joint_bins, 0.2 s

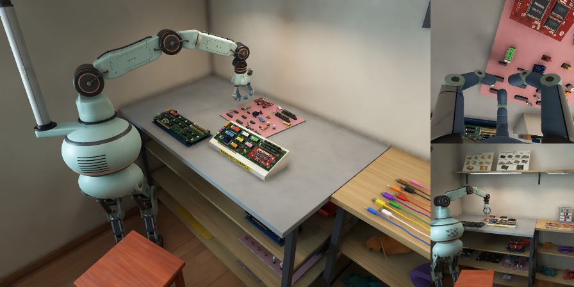R joints 73 67 43 8 67 86, 186 -666 75, 0 0 -100, -95 -32 0, 24, tips 0 -20 133, 17 10 132, -17 10 132. Torso joints 281. Base. Camera -1304 -469 805, 83 -2 -55, -7 -100 -6

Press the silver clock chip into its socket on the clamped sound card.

127 103 180 129 102 193 42 128 128 128 128 128 128 128 128 128 128 128 128 128
